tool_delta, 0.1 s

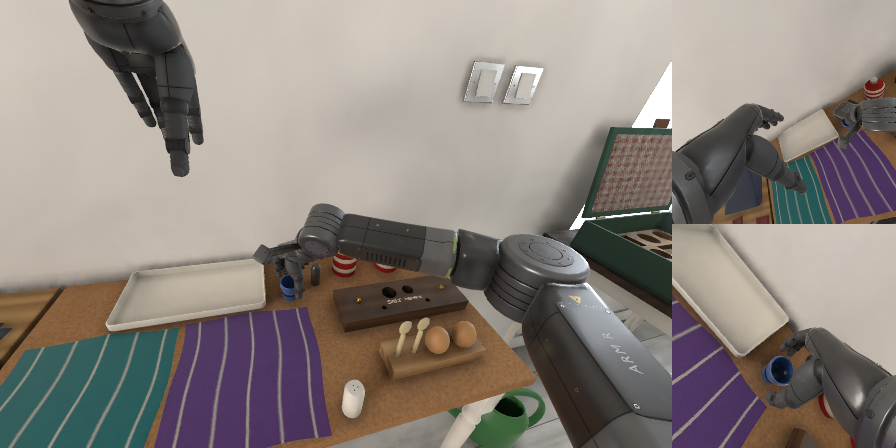R -76 434 459, 0 100 1, -56 -1 83, 69, tips 15 5 124, 24 89 126, 6 89 125, -10 40 66, -21 39 60. L -165 93 309, 0 100 0, 32 0 -95, 96, tips 15 12 123, 21 -106 124, 4 -106 125, -13 -107 122, -28 -104 102. Base. Head -19 19. Camera 477, 3 51 86, 100 -7 0

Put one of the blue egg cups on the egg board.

R499501504501501501501t500500500i500500500m500500500r500500500l500500500 L500500500 B500500500
